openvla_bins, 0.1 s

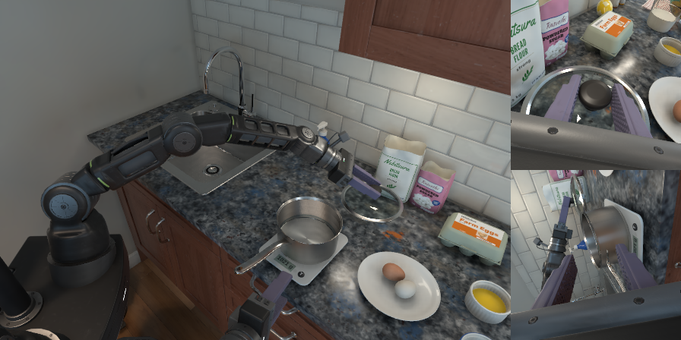R 56 248 701, 49 -29 82, -13 91 40, 52. L 349 56 990, 84 54 8, -30 59 -75, 40. Camera 1687, -1 -79 -61

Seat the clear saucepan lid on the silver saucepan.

128 128 128 128 128 128 122 119 120 116 128 126 127 3
